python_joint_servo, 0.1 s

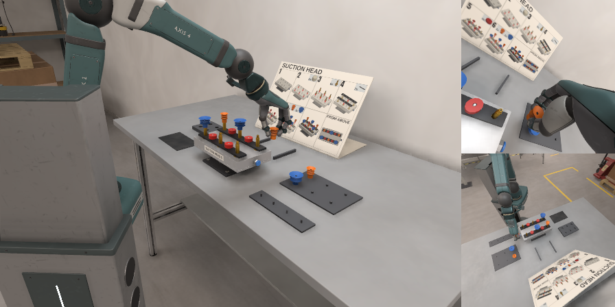R joints 68 6 114 22 0, 269 -469 153, 0 -1 -100, 38 -92 1, 15, tips 16 33 124, 24 63 125, 6 63 125. Torso joints 529. Base. Camera -639 -385 511, 90 4 -43, 4 -100 -1
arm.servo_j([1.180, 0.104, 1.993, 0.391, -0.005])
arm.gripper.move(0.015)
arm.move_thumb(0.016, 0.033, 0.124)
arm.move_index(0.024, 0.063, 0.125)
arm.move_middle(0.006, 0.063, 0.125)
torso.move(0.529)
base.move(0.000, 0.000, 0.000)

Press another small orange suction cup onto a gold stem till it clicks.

arm.servo_j([1.101, -0.013, 2.072, 0.438, -0.002])
arm.gripper.move(0.001)
arm.move_thumb(0.017, 0.049, 0.118)
arm.move_index(0.023, 0.055, 0.122)
arm.move_middle(0.006, 0.055, 0.121)
